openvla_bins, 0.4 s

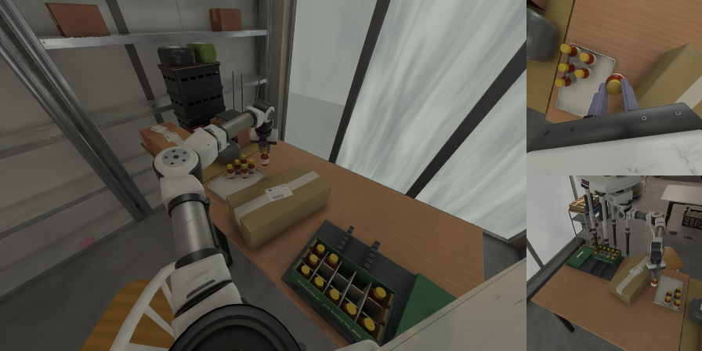R 7 -116 811, 4 49 87, 99 10 -10, 24. Base. Head -21 41. Camera 668, 0 -75 -66

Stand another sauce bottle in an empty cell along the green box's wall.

165 166 69 128 146 143 46 128 128 128 128 128
